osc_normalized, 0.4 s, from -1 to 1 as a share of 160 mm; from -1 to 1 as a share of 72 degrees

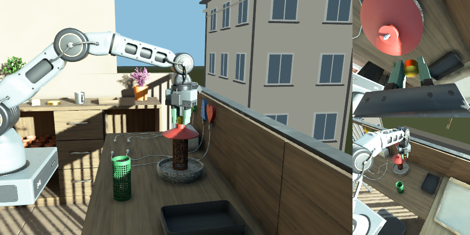R 631 33 231, 0 0 -100, 83 -56 0, 28. Camera 474 -942 456, 14 97 -22, 99 -14 1

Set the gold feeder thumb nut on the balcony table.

[-0.031, -0.266, -0.223, 0.002, -0.001, -0.224, 0.99]
